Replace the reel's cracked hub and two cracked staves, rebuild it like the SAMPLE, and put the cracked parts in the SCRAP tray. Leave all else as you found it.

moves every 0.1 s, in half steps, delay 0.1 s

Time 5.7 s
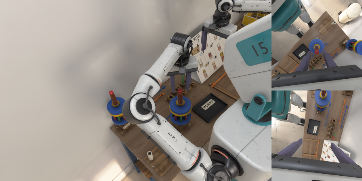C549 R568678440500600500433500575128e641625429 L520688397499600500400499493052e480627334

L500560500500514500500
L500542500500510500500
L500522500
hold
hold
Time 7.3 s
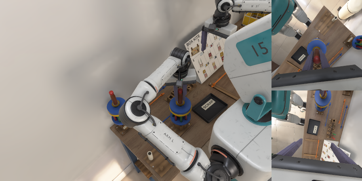C549 R568678440500600500433500575128e641625429 L520702397500600500400500497024e476632335

L500500500500406500500
L500500500500398500500e520470490
L500500500500396500500
L500500500500396500500e525468490
L500500500500396500500
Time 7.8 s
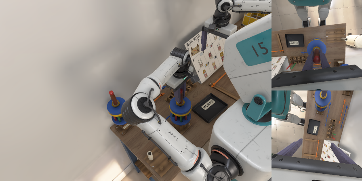C549 R568678440500600500433500575128e641625429 L519702397500600500444500417024e482623333

L500500500500396500500
L500498500500396500500e531468491
L500500500500396500500
L500500500500396500500e537470491
L500500500500398500500
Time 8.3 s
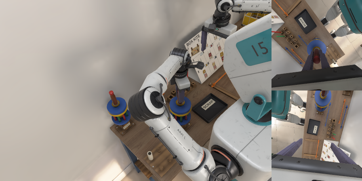C549 R568678440500600500433500574128e641625429 L519702397500600500528500404024e489617331

L500498500500398500500
L500498500500396500500e519488498
L500498500499396502500e502500501
L500498500499396502500e497502501
L500498500500396500500e498500499
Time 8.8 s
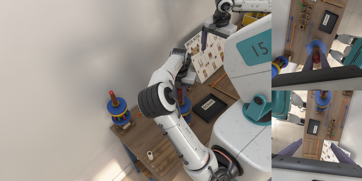C549 R568678440500600500433500575128e641625429 L520702397500600500595500470024e495612330

L500498500500396500500e502498501
L500498500499396502500e497502501
L500498500499396502500e500500500
L499500502500396500500e504498500
L500500500500396500500e504498500
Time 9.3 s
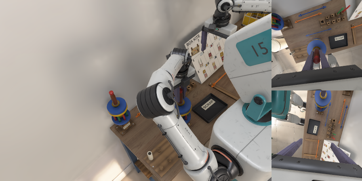C549 R568678440500600500433500574128e641625429 L520702397500600500578500562024e495612330

L500498500499396502500e503498499
L500498500499396502500e497502501
L500498500500396500500e500500500
L498498499500396500500e505496498
L500498500499404502514
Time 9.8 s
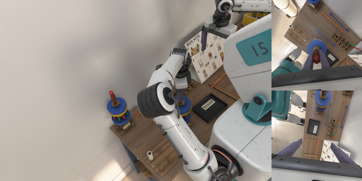C549 R568678440500600500433500575128e641625429 L520702397501600500492500600024e495612329

L500498500499440502500
L500498500500478500500
L498500499500496500500
L498502499500508500500
L501502498499546502500
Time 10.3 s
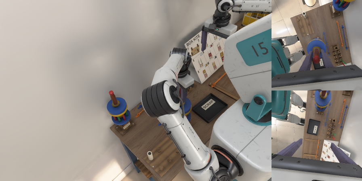C549 R568678440500600500433500574128e641625429 L519702397500600500448500585038e498610329

L501500498500586500500
L500500500500606500500
L500500500500608500500
L500500500500608500500
L499500502500608500500
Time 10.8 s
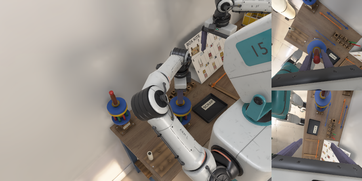C549 R568678440500600500433500574128e641625429 L520702397500600500519500598038e489616330

L500502500500608500500
L500500500500608500500
L500500500500608500500e478528509
L500500500498608499500
L500500500498608499500
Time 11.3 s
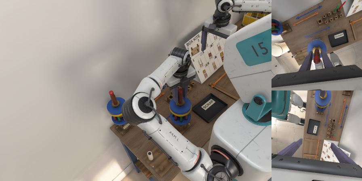C549 R568678440500600500433500575128e641625429 L519702397500600500594500535038e481625333

L500500500500608500500
L500502500500608500500e483526507
L502502501500608500500
L502500501500608500500
L500500500500610500500e488526507
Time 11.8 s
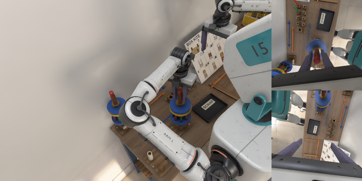C549 R568678440500600500433500574128e641625429 L520702397500600500578500438038e476633336

L498500499498610499500
L500500500498608499500
L500500500500608500500e491522509
L500500500500608500500
L500500500500608500500
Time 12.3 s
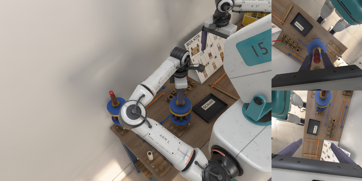C549 R568678440500600500433500574128e641625429 L519702397500600500487500401038e473641339

L500502500498608499500
L500500500498608499500e497520507
L502500501500608500500
L500500500500608500500
L500500500500604500462
